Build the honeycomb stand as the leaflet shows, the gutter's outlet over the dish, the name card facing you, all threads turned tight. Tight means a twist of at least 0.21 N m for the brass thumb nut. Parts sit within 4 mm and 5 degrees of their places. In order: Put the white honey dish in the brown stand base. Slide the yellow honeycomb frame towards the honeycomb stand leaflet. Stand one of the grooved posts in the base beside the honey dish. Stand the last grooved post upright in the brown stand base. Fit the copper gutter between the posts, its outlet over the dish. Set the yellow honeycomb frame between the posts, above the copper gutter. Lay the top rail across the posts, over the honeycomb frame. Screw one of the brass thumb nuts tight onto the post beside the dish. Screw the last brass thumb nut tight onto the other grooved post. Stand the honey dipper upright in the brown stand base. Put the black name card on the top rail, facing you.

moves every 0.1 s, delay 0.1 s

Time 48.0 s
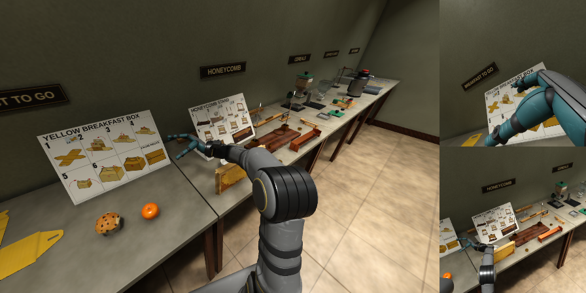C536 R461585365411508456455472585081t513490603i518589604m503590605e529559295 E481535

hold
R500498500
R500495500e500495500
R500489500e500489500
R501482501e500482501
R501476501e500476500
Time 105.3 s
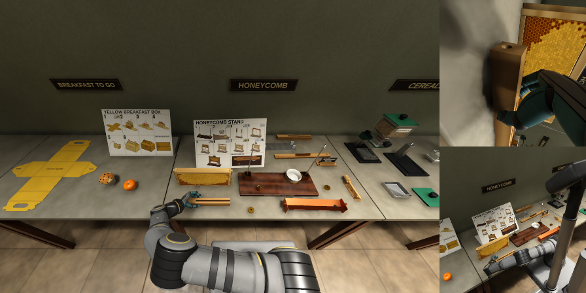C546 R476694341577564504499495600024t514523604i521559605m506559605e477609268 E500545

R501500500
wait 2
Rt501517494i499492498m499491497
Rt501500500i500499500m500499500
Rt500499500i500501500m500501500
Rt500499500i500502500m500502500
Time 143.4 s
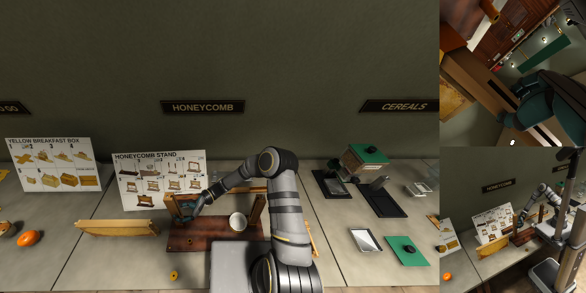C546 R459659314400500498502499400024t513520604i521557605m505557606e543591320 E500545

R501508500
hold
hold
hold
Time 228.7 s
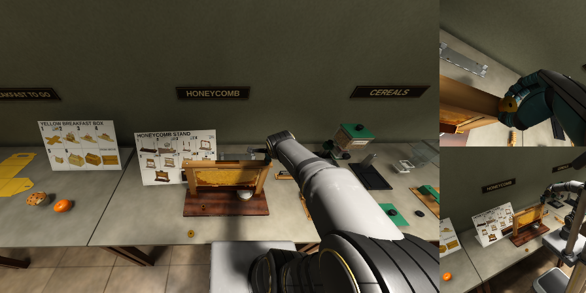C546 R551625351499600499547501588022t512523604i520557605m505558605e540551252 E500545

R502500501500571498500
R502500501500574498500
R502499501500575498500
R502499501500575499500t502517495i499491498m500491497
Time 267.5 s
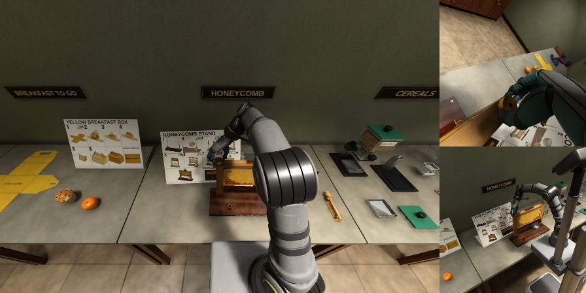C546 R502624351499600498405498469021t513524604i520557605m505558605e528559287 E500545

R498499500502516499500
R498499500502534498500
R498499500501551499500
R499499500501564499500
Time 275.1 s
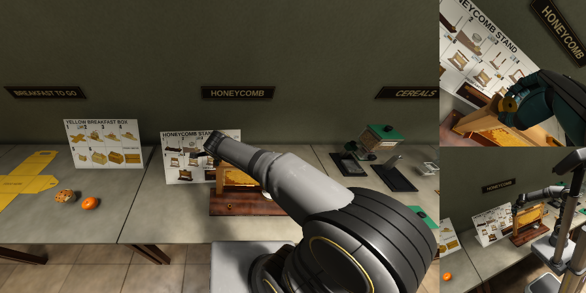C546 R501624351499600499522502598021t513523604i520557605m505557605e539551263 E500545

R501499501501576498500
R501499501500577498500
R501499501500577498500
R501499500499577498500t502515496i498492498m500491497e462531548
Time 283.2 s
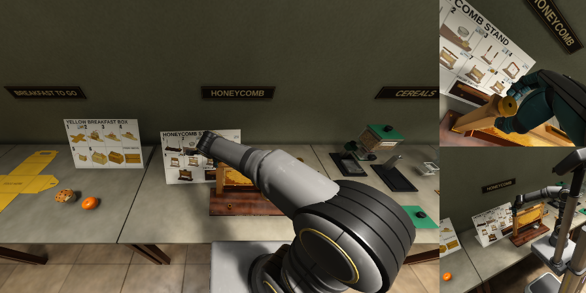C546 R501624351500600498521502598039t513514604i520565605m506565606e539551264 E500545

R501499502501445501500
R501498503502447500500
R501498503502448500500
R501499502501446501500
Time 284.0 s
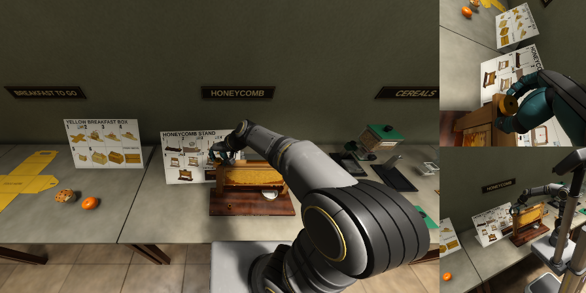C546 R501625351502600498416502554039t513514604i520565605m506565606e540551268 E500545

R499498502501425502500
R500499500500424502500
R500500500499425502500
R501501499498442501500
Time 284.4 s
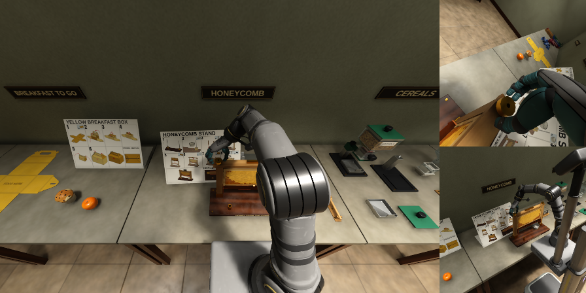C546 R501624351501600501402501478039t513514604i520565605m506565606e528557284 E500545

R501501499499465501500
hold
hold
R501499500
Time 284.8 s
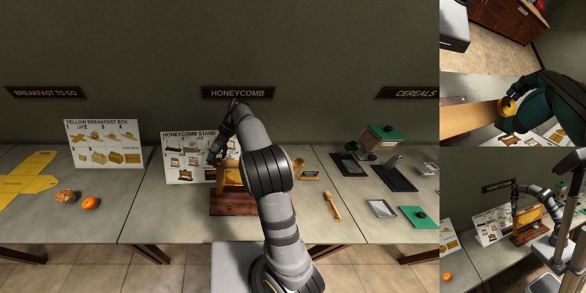C546 R501624351500600500425500434039t513514604i520565605m506565606e524564294 E500545

hold
hold
R501499500500477500500t500502500i500498500m499498500
R501500500500458500500t500505500i500495500m499494500
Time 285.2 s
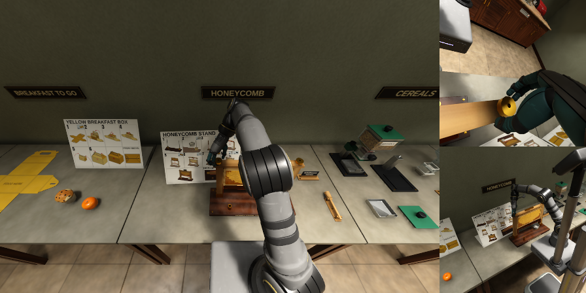C546 R501624351500600500426500433039t513514604i520565605m506565606e523564294 E500545

R501500501499458500500t500505500i500495500e487520519
R501500501499473500500t500505500i500495500m500494500
Rt500504500i500495500m500494500
Rt500504500i500495500
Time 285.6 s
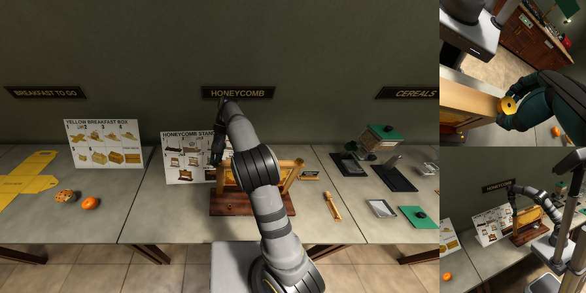C546 R501624351500600500457500410028t513519604i520560605m505559606e521569299 E500545

Rt500504500m500499500
Rt500506499i499497499m500496498
R501500500500501500500t502518494i499491497m500490495
R501500500500507500500t502520494i498490497m500489496
R501500500500516500500t501515495i499492498m500491497
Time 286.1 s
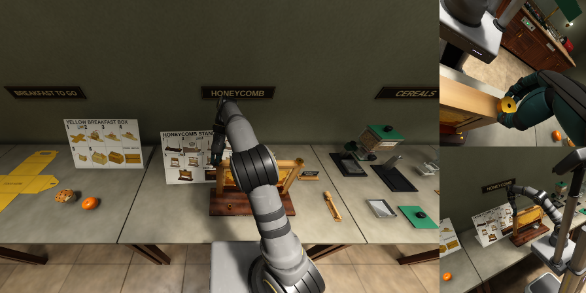C546 R501624351500600500459500409022t513522604i520557605m505556605e520570300 E500545

R501500500500534500500t501514496i499493498m500492497
R501500500500552500500
R501500500500565500500t501514496i499494498
R501499500500571500500
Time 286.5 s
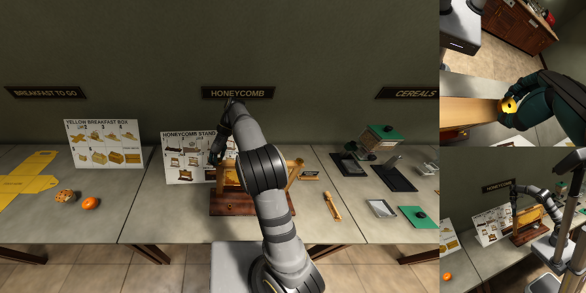C546 R501624351500600500428500430022t513521604i520556605m506556605e522566296 E500545

R501499500500573501500t502515496
R501499500500574501500t502518495i498492498m499491497
R501500500500574501500t503521493i498491498m499489496
R501500500500573500500t503522493i498490498
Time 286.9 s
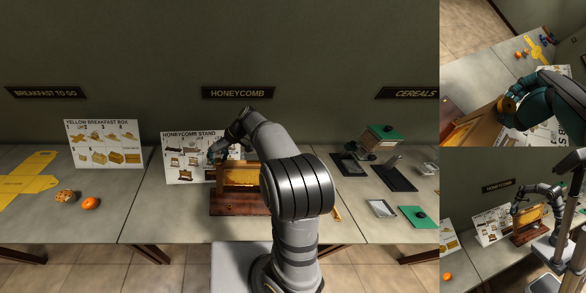C546 R501624351501600500400501502022t512521604i520556605m505556605e530556281 E500545

R502500500500568500500t503523492i499489497m500488495
R501500500500562500500t503522493m500488496
R501500500501557500500t503519494i499490497m500488496
R500500500501553500500t502517495i498491498m499489497
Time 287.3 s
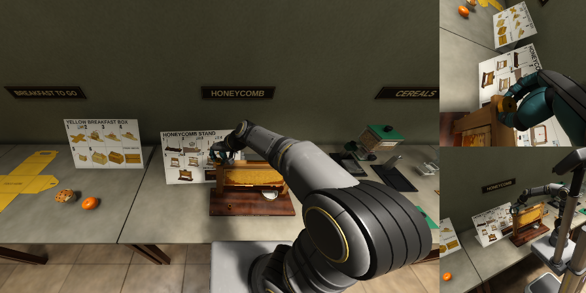C546 R501625351501600498427502569021t512523604i521556605m506557605e541551266 E500545

R500500500502550500500t502515496i498492498m499490497
R500500500501550500500t502513496m499491497
R500500500501553500500t502512497i499493498
R500500501501556500500t502511497m500492497
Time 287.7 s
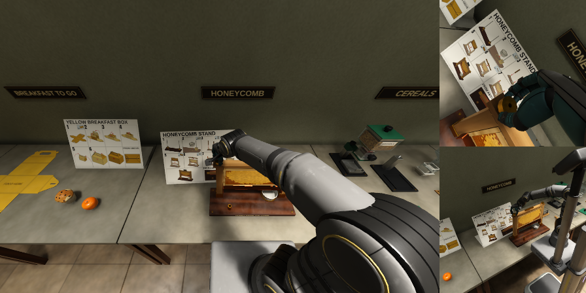C546 R501625351500600499474501597022t512523604i520557605m505557606e544551261 E500545

R501500501501562499500m500490497
R501499501501567498500t503513497i498491498m500489497
R501499501501572498500t503515496m500488496
R500499501501574498500t502516495i498490497
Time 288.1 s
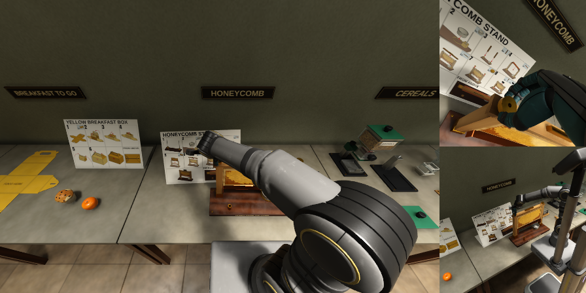C546 R501624351499600499539502592022t513522604i520557605m505557606e538551264 E500545

R500499501501574498500t502516495i499491497m500490496
R500500500500574498500t501515496i499492498m500491497
R500500500500574499500e460528546
R500500500499575499500t502513497i499494499m500492498
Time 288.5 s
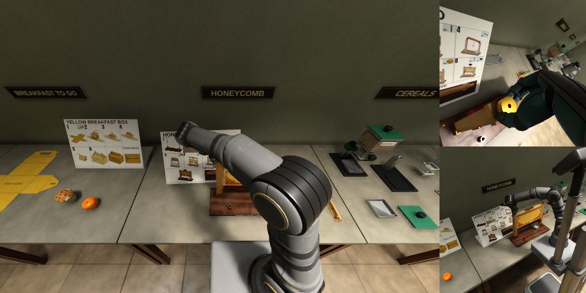C546 R501624351499600500593501536022t513522604i520556605m505556605e527555278 E500545

R500500500499574499500t501505499i500497499m500497499
R500499500499571499500t500499500i500500499m499500500
R500500500499537499500t500499500i500501500m500501500
R500500501499494499500t500498500i499502500m500501500
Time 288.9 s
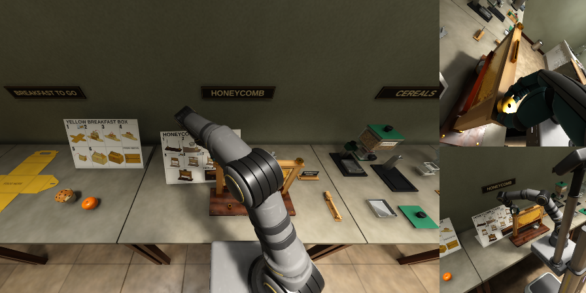C546 R501624351499600501592501460024t513520604i521557605m505558606e517565291 E500545

R501499500499456499500t500498500i499502500m500502500
R501499500500435500500t500496500i500504500m500504499
R501499500500427500500t500494500i500506500m500507499
R501499500500425500500
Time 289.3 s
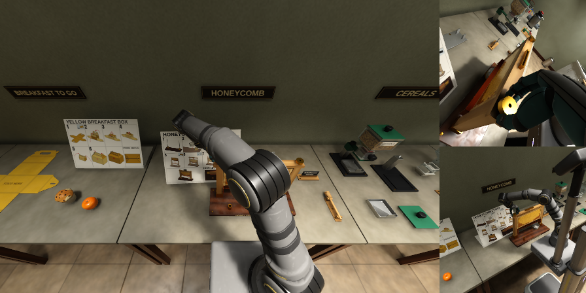C546 R501624351499600500600501498030t513518604i520560605m505561605e519562288 E500545

R501499500500424499500m500503500
R500499499500424499500
R501500499500424500500
R500500499500425500500
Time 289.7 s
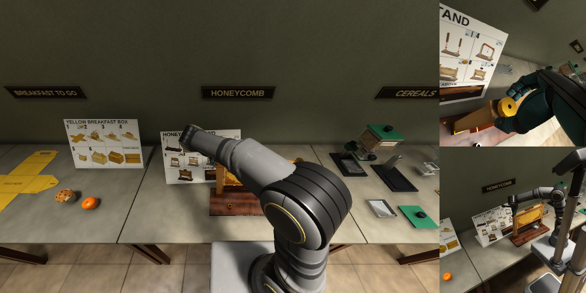C546 R501624351500600500569500572039t512514604i520565605m505565605e530554274 E500545

R501500500501429500500
R500499500501435500500
R501499501501440501500
R501498501501445501500
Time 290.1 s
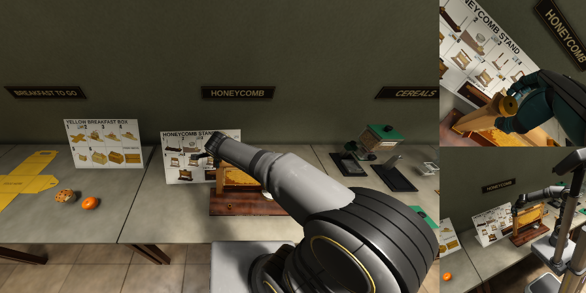C546 R501625351500600498500502600039t512514604i520565605m505565605e540551262 E500545

R502498502501447501500
R502499503502448500500
R501499503501446500500
R500499502501444501500
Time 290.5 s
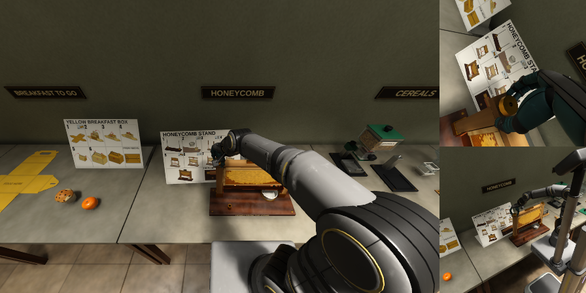C546 R501625351501600498446502584039t512514604i520565605m505565605e544551262 E500545

R499498502501439502500
R498497502502433503500e462509541
R498497502502428503500
R498498502501425502500
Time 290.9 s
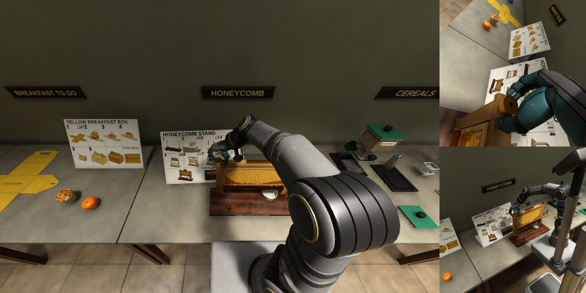C546 R501625351501600499406502534039t512514604i520565605m505565605e538552270 E500545

R500499501501424501500
R501500500499424501500
R501500499499436501500
R501500499498458501500
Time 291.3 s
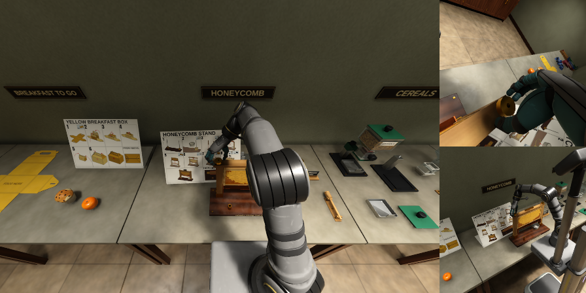C546 R501624351501600501411501454039t512514604i520565605m505565605e526559287 E500545

R501500499
hold
hold
hold
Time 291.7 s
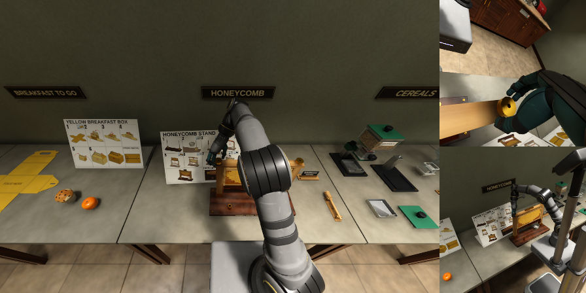C546 R501624351500600500426500433039t512514604i520565605m505565605e523564294 E500545

hold
R501500500500478500500t500506500i500495500m500495500
R501500500500459500500m500490500
R501500501500458500500i500495500m500495500
Rt500504500i500495500m500495500
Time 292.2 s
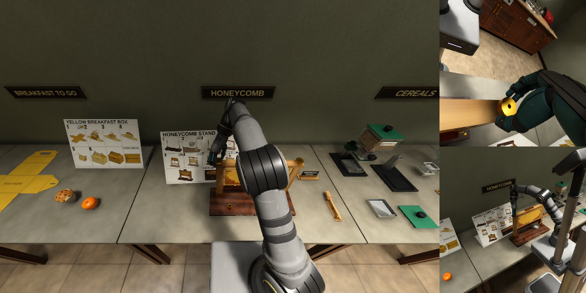C546 R501624351500600500439500421031t513517604i520561605m505561605e522566297 E500545

R501499500t500504500i500495500m500497500
Rm500499500
Rt500506499i499497499m500497499
Rt502520494i498491497m500491496
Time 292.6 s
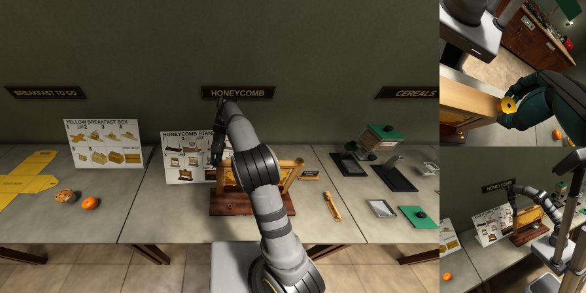C546 R501624351500600500459500409025t513520605i520558606m505557606e521569300 E500545

R501500500500501501500t502523492i498489496m499489495
R501500500500506501500t502518495i499491498m499491497
R501500500500516500500i499491498m500491497
R501500500500534500500
R501500500500552500500t501517495
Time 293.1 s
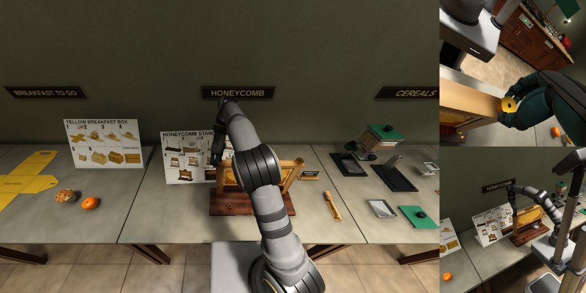C546 R501624351500600500454500411022t513522604i520557605m505556605e521568299 E500545

R501500500500565500500t501516495e515471464
R501500500500571500500t502515496i499492498m499492498
R501499500500573501500t503516495
R501499500500573501500t504517495i499492498m499492497
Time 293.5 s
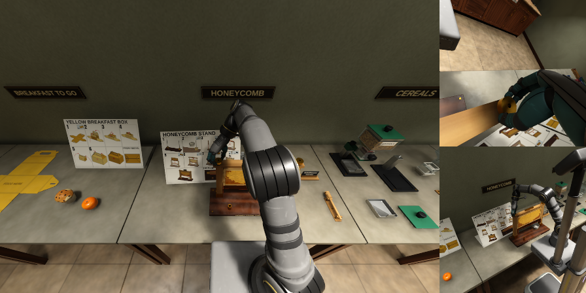C546 R501624351501600500411501454022t511521604i520556605m506556605e525561290 E500545

R501500500500574501500
R501500500500573501500t504515496i499493498m500494497
R501500499500568500500t503514496m500494498
R501500499500562500500
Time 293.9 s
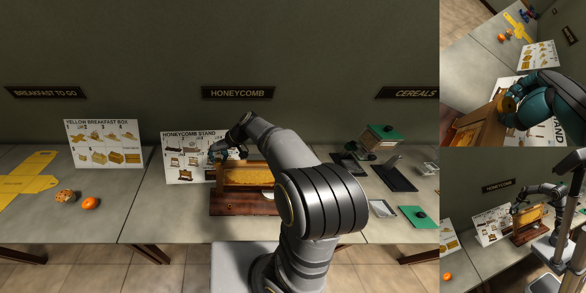C546 R501625351501600500405501532022t511522604i521556605m505556605e535552273 E500545

R501500500501557500500t504514496i498492498
R500499500501553501500t505515496i498490498m500491497
R500499500502550500500t505516495i498489497
R499499500501550500500t504517495m500490496
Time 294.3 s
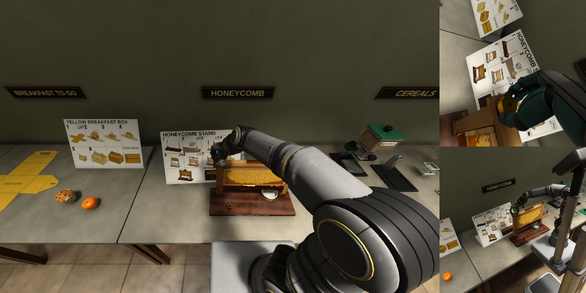C546 R501625351501600498444502583022t512523604i521558605m505557605e544551262 E500545

R499500500501552499500
R499499501501556499500t504516495
R500499501502562499500
R500499501502567499500
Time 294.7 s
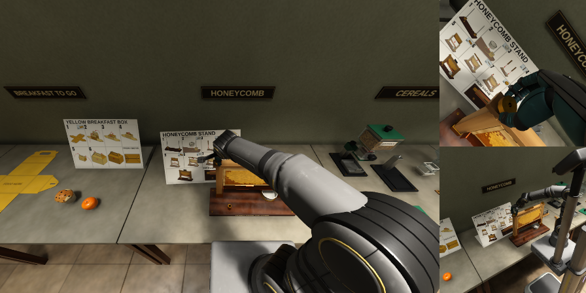C546 R501625351499600498496502600021t511523604i521557605m505557605e541551261 E500545

R500499501502572498500
R500499501501573498500
R500499501500574498500t505515495m500491497
R500499501500574498500
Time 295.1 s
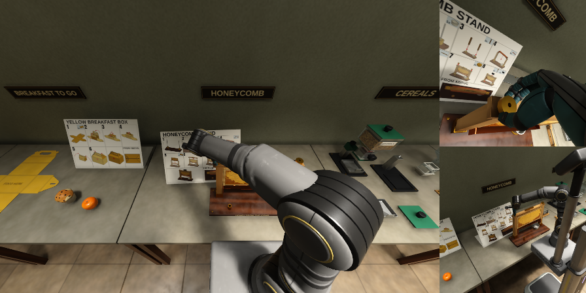C546 R501625351499600500565501576021t512523604i521557605m505556605e533552271 E500545

R500499501500575499500
R500499501500574499500t504514497i498492498m500494498
R500499501499574499500t501506499i499497499m500497499
R500499501499571499500t500499500i500501500m500501500
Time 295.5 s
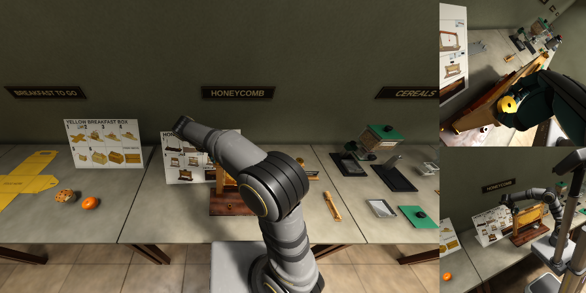C546 R501625351499600501600501506022t512522604i521557605m505556605e521560285 E500545

R500499501499538499500m500501500
R501499501499494499500t501498500i500502500m500502500
R501499500499455499500t501498500i500502500m500502500
R501499500500435500500t500495500i500505500m500504500
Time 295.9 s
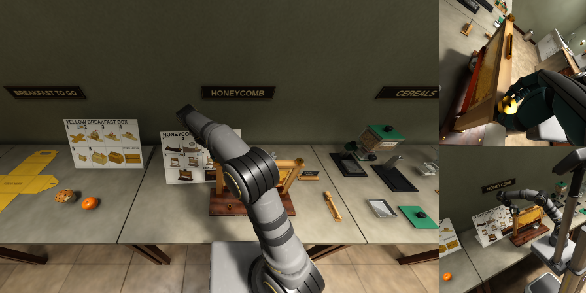C546 R501625351500600501591500458025t512520604i521559605m505558605e517566293 E500545

R501499500500427500500t500494500i500506500m500507499
R501499500500425500500m501506500
R501499500500424499500
R500499500500424499500
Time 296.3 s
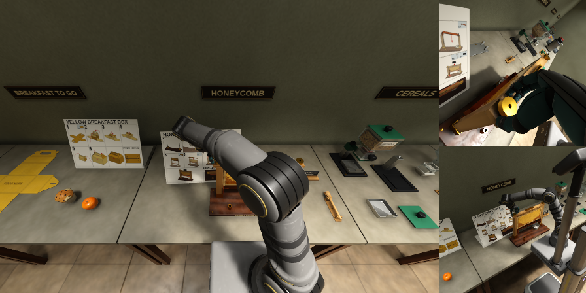C546 R501625351499600500596501529037t512515604i521565605m505564605e524557281 E500545

R501500500500424499500
R501500499500425500500
R501500499501429500500
R500499499501435501500
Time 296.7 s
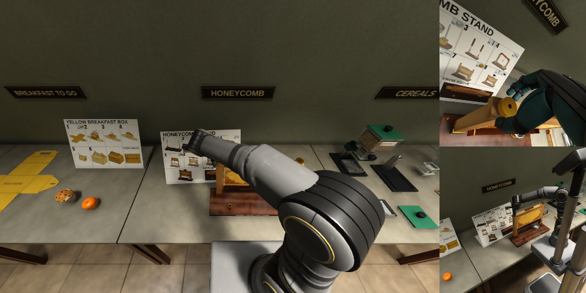C546 R501625351500600499544501590039t512514604i521565605m506566605e536552267 E500545

R501499501501441501500
R501498502501445501500
R501498503501448500500
R502498503502449500500
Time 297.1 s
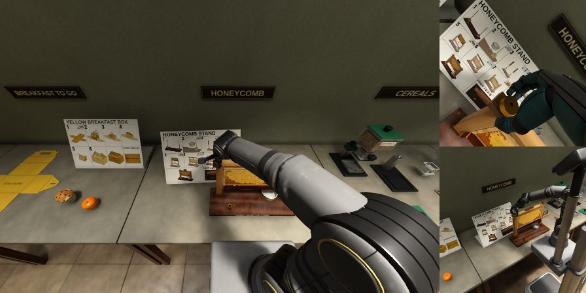C546 R501625350500600498478502598039t512514604i521565605m506566605e542551261 E500545

R501499502501448500500
R500499502501445501500
R499498502501440502500
R498498502501434502500i499500500e464508540
